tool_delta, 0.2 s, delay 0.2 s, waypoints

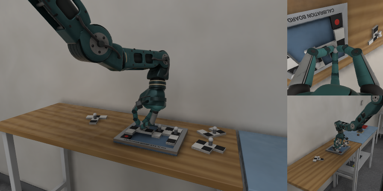R -1 278 686, -34 90 27, -36 -39 85, 9, tips 0 -12 151, 12 7 152, -11 6 152. Camera 328, 0 24 97, 100 -1 0

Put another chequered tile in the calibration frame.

R499497507500501500491t500514493i478489486m521490487
